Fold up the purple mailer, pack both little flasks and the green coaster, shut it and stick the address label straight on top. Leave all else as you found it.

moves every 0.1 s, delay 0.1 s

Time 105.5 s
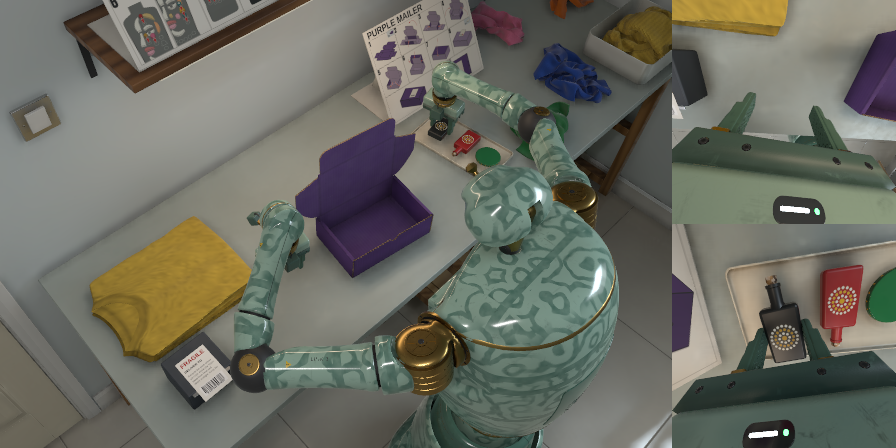C553 R582845597508599512581500442047e628788538 L474818448495600507583500556075e466785376

R502451484499497500500
R504462467499493500500
R505474450499489499500
R507487438499487499500
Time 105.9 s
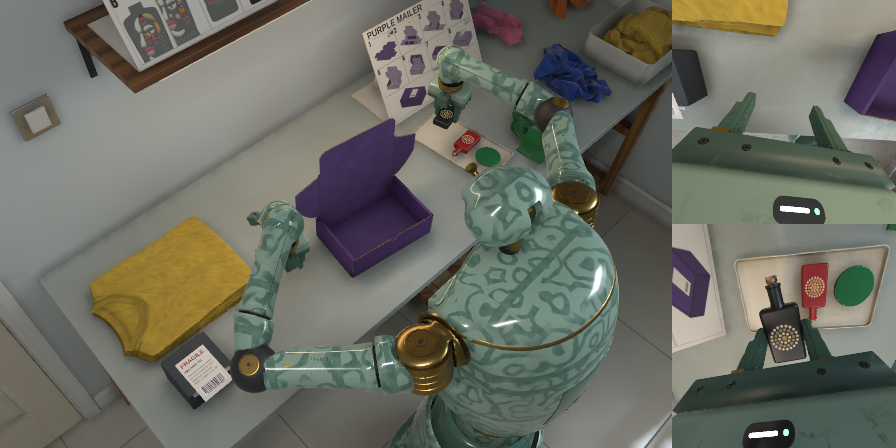C553 R583827587507599513585501448047e636781539 L474818448495600507583500556075e466785376

R507495434498486500500
R507500432498486500500
R504500433498485499500
R495500435498484499500
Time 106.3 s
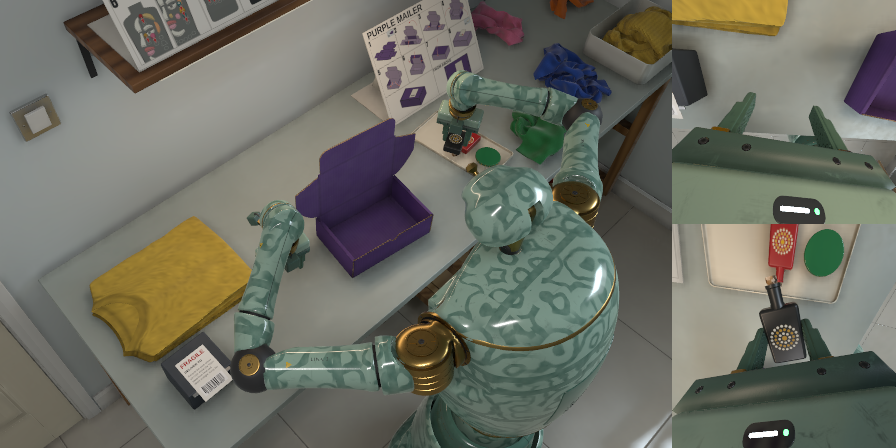C553 R586825559504599515594501467047e653778536 L474818447495600507583500556075e466785376

R484500438498483500500
R471501445499482500500
R461501453499482500500
R454502460499482500500
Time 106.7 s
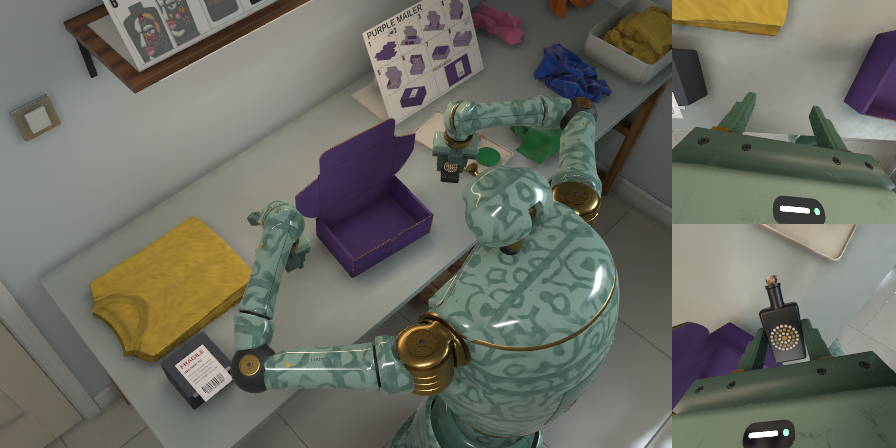C553 R579825537501599515599500489047e650778537 L474818447495600507583500556075e466785376

R451502465499483500500
R448502466499483500500
R448502467500483501500
R448501467500483501500
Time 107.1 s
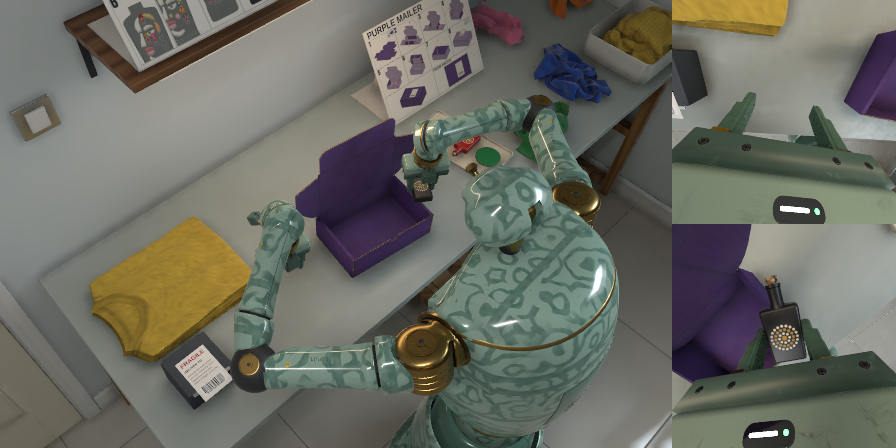C553 R558826521499599514599499515047e626779539 L474818447495600507583500556075e466785376

R448501467500483501500
R449501467500483501500e446509483
R448502466500483501500e448512479
R448502466500483501500e449512474
